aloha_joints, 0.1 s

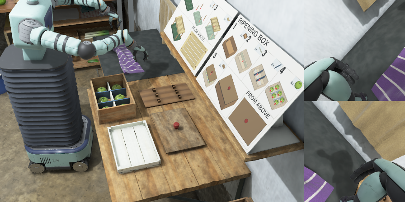R joints 79 37 -74 79 69 -67 73, 622 -66 97, 0 0 -100, 97 23 0, 39, tips 13 13 105, 17 65 106, 3 65 106. L joints 22 69 -17 126 70 -97 90, 454 334 126, 0 0 -100, -97 -24 0, 30, tips 13 -18 105, 17 -61 105, 3 -61 105. Torso joints 249. Base. Camera 622 -1765 1149, 3 78 -63, 100 -4 0
[0.391, 1.209, -0.303, 2.205, 1.228, -1.702, 1.577, 0.37, 0.013, -0.018, 0.105, 0.017, -0.061, 0.105, 0.003, -0.061, 0.105, 1.375, 0.652, -1.284, 1.379, 1.209, -1.167, 1.273, 0.49, 0.013, 0.013, 0.105, 0.017, 0.065, 0.106, 0.003, 0.065, 0.106, 0.249, 0.000, 0.000, 0.000]

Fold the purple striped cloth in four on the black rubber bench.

[0.390, 1.209, -0.303, 2.205, 1.228, -1.702, 1.577, 0.37, 0.013, -0.018, 0.104, 0.017, -0.061, 0.105, 0.003, -0.061, 0.105, 1.375, 0.651, -1.284, 1.377, 1.211, -1.162, 1.260, 0.49, 0.013, 0.012, 0.105, 0.017, 0.065, 0.106, 0.004, 0.064, 0.106, 0.249, 0.000, 0.000, 0.000]
